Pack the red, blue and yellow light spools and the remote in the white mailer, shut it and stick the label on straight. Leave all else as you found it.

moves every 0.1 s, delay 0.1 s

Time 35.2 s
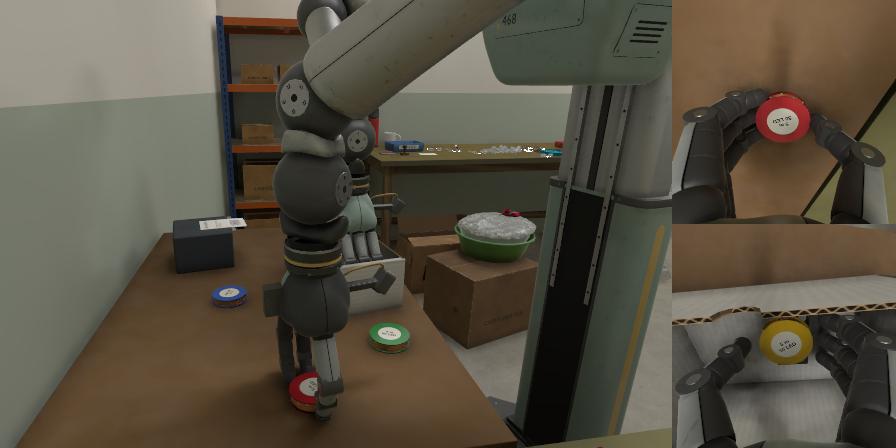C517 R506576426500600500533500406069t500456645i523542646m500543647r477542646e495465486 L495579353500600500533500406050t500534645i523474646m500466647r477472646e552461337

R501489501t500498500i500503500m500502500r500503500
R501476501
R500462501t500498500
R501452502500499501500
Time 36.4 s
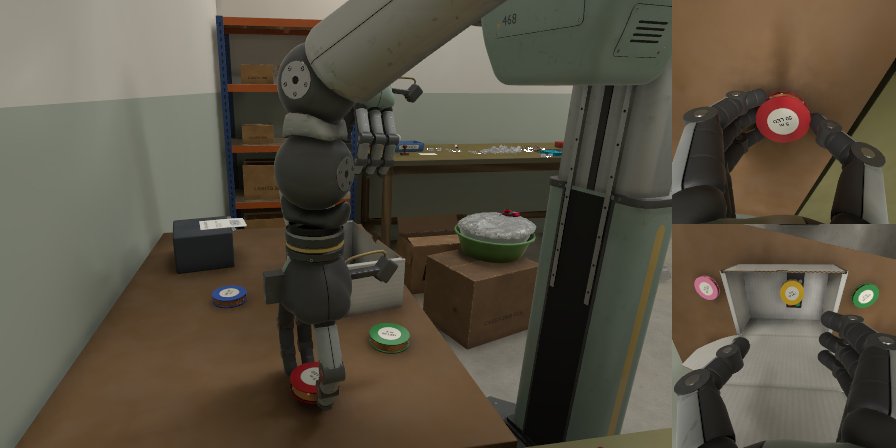C517 R508520427489599502541506409072t500454645i523545646m500544647r477544646e500416491 L497572353500600500533500406050t500534645i523474646m500466647r477473646e556455333

R472452494499501492500e513469513 L544466517
R462461490499502492500e510480503 L550472524e523482481
R455481487499507495500e502499490 L543478534e511487492
R450502486499512497500e497513480 L533482545
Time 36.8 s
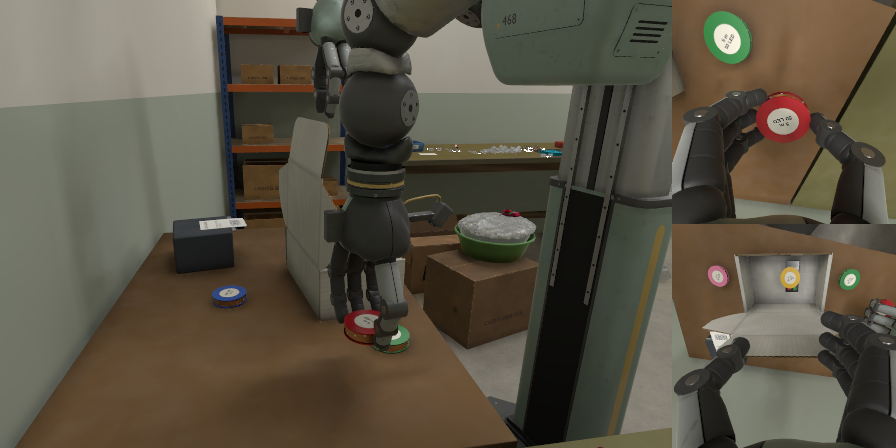C517 R492501423501600500536500407072t500454645i523545646m500544647r477544646e504407493 L518558364499600500533500406050t500534645i523474646m500466647r477473646e566446324

R450522488500517499500e493524474 L519486555
R456535490500519500500e491531474 L507487560
R465544492500517501500e490538477 L499490562
R471549494500515502500 L495492563
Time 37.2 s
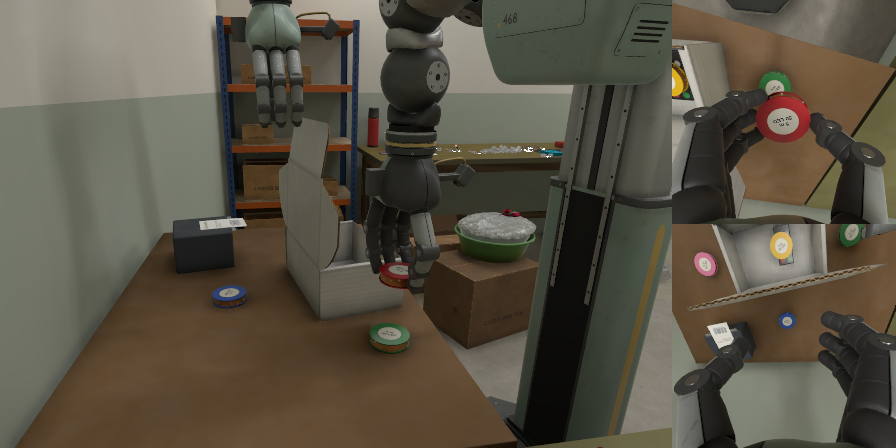C517 R472514418503600500511500401072t500454645i523545646m500544647r477544646e500419483 L522553389499600500533500406050t500534645i523474646m500466647r477473646e554445334

R477551495500513503500 L491493562
R480552495500512505500 L487495560
R483555496500511505500 L482499555e470503547
R485556496500510506500 L478502548
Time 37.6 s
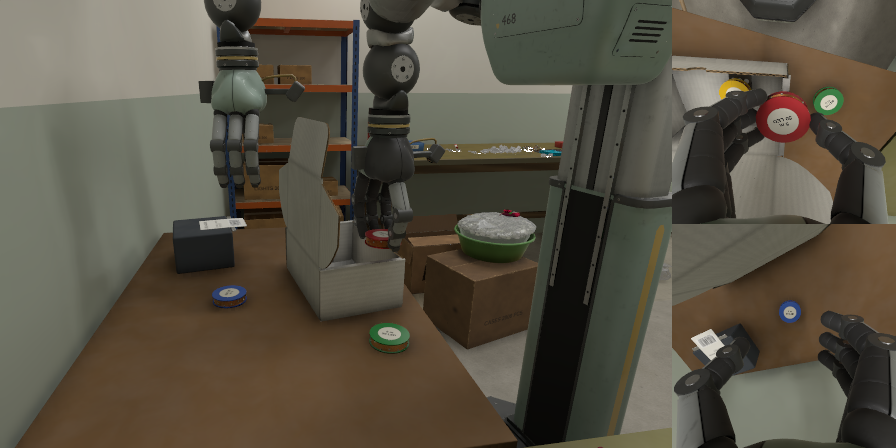C517 R462537415499600501493501400072t500454645i523545646m500544647r477544646e498437475 L516551414500600500533500406050t500534645i523474646m500466647r477473646e540447354

R488553498500509507500 L479504533
R492548498500507507500 L484506520
R496537498500504506500 L491504509
R499524498500502505500
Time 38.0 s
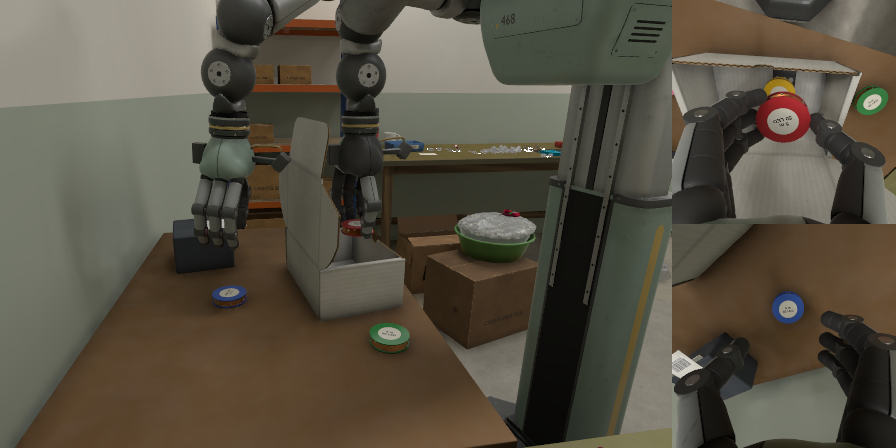C517 R457558415490600502482500402072t500454645i523545646m500544647r477544646e499451469 L509553424500600500533500406050t500534645i523474646m500466647r477473646e535449365

R501511499
hold
hold
L501499500
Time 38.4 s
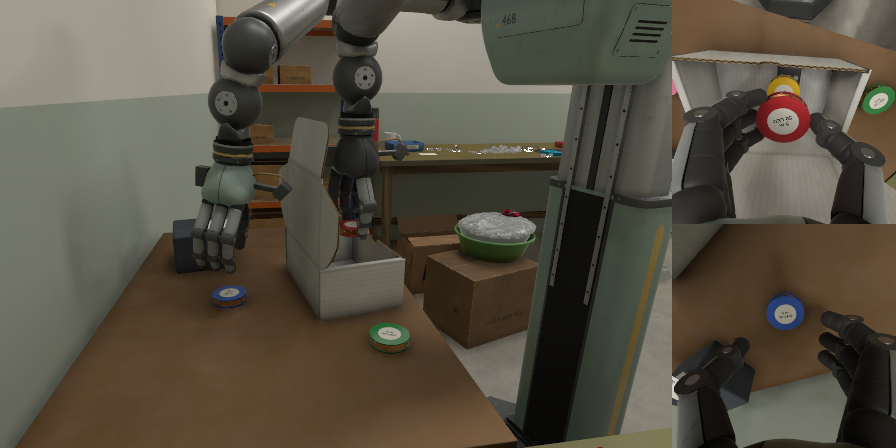C517 R457561414488599502482500402072t500454645i523545646m500544647r477544646e500454469 L509553424500600500533500406050t500534645i523474646m500466647r477473646e535449365

R501499501
hold
hold
R502498500 L501500499t500490499i500502499
hold
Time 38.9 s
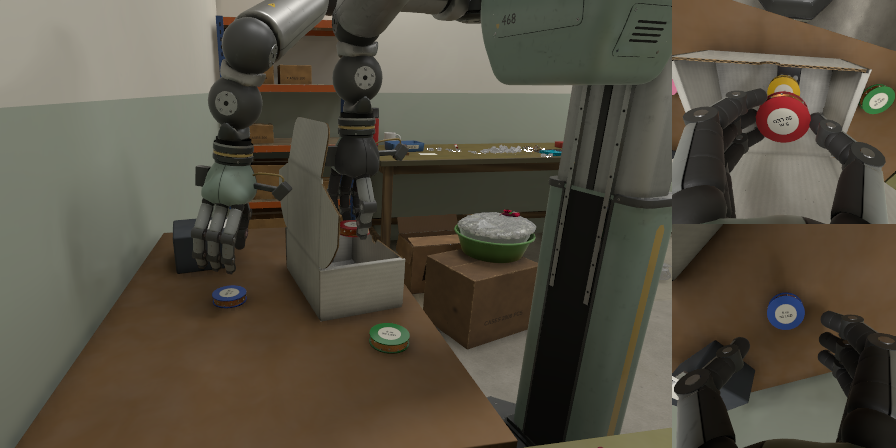C517 R457560414488599502482500402072t500454645i523545646m500544647r477544646e500453469 L509553424500600500533500406051t500535645i523475646m500466647r477473646e535449364

hold
hold
Le499495502
Le498488504
